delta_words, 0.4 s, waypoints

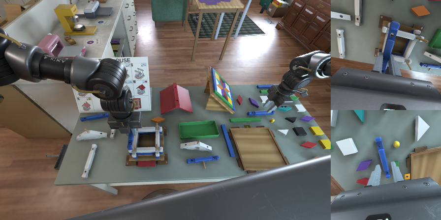R 554 617 464, -1 100 0, 5 0 -100, 30. L -141 531 271, 1 100 0, 100 -1 3, 17. Base. Head -12 54. Camera 691, 0 81 59, 100 0 0

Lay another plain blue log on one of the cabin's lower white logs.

R down 2 away 1 tipaway 0 L left 1 down 11 away 1 close 8
